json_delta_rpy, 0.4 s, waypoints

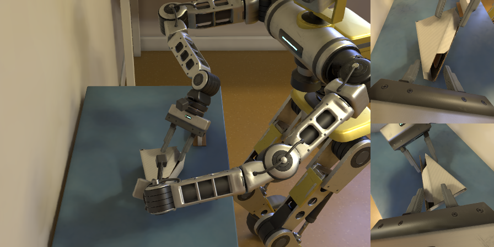R 480 52 853, 59 31 -74, 66 -72 23, 42. L 560 123 806, -20 -73 -66, -81 50 -31, 56. Base. Camera 870 1052 1835, -30 -71 -63, -92 39 0

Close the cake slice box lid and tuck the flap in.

{"right": {"position": {"x": -0.1, "y": -0.6, "z": -2.6}, "rotation": {"roll": 2.5, "pitch": 1.7, "yaw": -1.0}, "grip": 0.38}, "left": {"position": {"x": 0.0, "y": -0.2, "z": 0.0}, "rotation": {"roll": 0.1, "pitch": 0.1, "yaw": 0.0}}, "base": {"forward": -0.1, "left": 0.0, "turn_left": 0.0}}
